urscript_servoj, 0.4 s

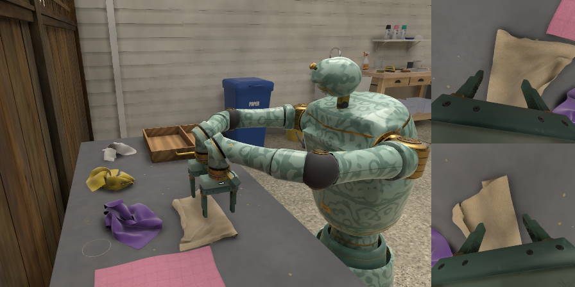R joints 107 20 -86 78 126 -115 6, 609 -95 48, 0 1 -100, -100 1 0, 78. L joints 112 11 -95 72 129 -107 4, 606 34 47, 0 0 -100, 100 -1 0, 79. Torso joints 164. Base. Camera 886 816 563, -31 -89 -33, -94 33 0
servoj([1.8633, 0.3569, -1.4950, 1.3668, 2.2078, -1.9996, 0.1052]) # right
rq_move(74) # right
servoj([1.9591, 0.1864, -1.6520, 1.2510, 2.2578, -1.8603, 0.0659]) # left
rq_move(71) # left
set_torso([0.164])
set_base([0.000, 0.000, 0.0000])

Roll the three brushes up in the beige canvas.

servoj([1.8576, 0.3561, -1.4944, 1.3645, 2.2008, -1.9960, 0.1013]) # right
servoj([1.9549, 0.1882, -1.6524, 1.2555, 2.2515, -1.8551, 0.0668]) # left
set_base([0.000, 0.000, -0.0001])
